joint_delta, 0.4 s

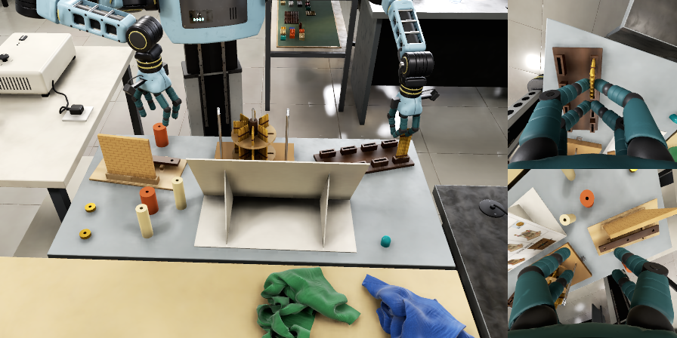R joints 118 56 -116 121 -78 80 15, 404 -197 1062, 0 0 -100, -70 -72 0, 59, tips 19 -38 131, 19 38 131, -19 38 131, -19 -38 131. L joints 98 75 -121 83 -85 68 9, 453 488 926, 0 0 -100, 100 3 0, 2, tips 18 9 131, 19 -9 131, -19 -9 130, -19 5 130. Torso joints 773. Base. Camera 1461 -152 1754, -74 15 -65, 20 98 -1

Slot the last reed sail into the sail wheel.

R500508496505496500512495t500506500i500494500m500494500r500506500 L507504503505498509501498t500477488i500533479m500530481r500472479 B500500500
